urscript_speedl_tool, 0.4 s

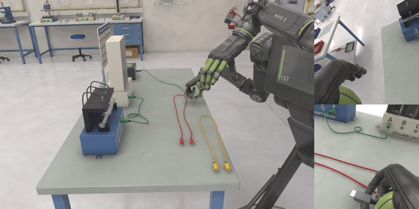R 177 539 1236, -1 89 -45, -100 0 3, 4, tips 18 31 106, 18 58 108, 7 43 68, -10 40 60, -21 39 54. L 181 258 725, 0 100 0, 91 0 41, 96, tips 15 12 123, 21 -106 124, 4 -106 125, -13 -107 122, -28 -104 102. Base. Camera 1446, -1 41 91, 100 3 0

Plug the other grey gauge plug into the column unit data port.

speedl(in_tool([-0.055, 0.110, -0.059, -0.29, 0.00, 0.57]), a=5) # right
rq_move(255) # right
set_thumb([0.000, 0.000, 0.000]) # right
set_index([0.001, 0.003, 0.002]) # right
set_middle([0.000, 0.000, -0.009]) # right
set_ring([0.000, 0.002, -0.007]) # right
set_little([0.000, 0.001, -0.003]) # right
speedl(in_tool([0.000, 0.000, 0.000, 0.00, 0.00, 0.00]), a=5) # left
rq_move(0) # left
set_thumb([0.000, 0.000, 0.000]) # left
set_index([0.000, 0.000, 0.000]) # left
set_middle([0.000, 0.000, 0.000]) # left
set_ring([0.000, 0.000, 0.000]) # left
set_little([0.000, 0.000, 0.000]) # left
set_base([0.000, 0.000, 0.000])
